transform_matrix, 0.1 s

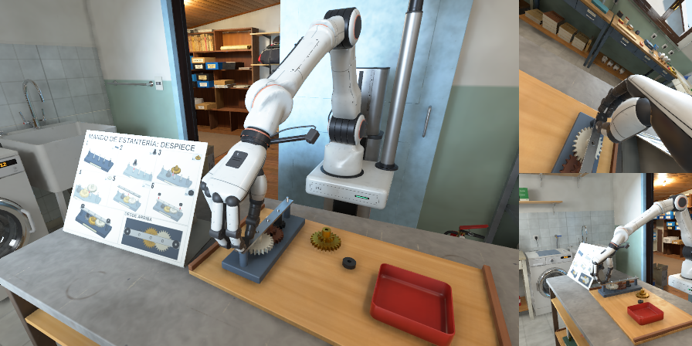R 716 -55 966, 0 0 -100, 99 -11 0, 20, tips 22 46 176, 34 89 178, 9 87 177, -14 61 79, -31 60 72. Base. Camera 1104 210 1306, -80 -46 -38, -49 87 -2
matrix: 0.107 0.994 -0.003 0.716 0.994 -0.107 0.004 -0.055 0.004 -0.003 -1.000 0.966; gripper: 0.020; thumb: 0.022 0.046 0.176; index: 0.034 0.089 0.178; middle: 0.009 0.087 0.177; ring: -0.014 0.061 0.079; little: -0.031 0.060 0.072
base: 0.000 0.000 0.000

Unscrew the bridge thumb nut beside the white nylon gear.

matrix: 0.106 0.994 -0.001 0.717 0.994 -0.106 0.004 -0.055 0.004 -0.001 -1.000 0.970; gripper: 0.021
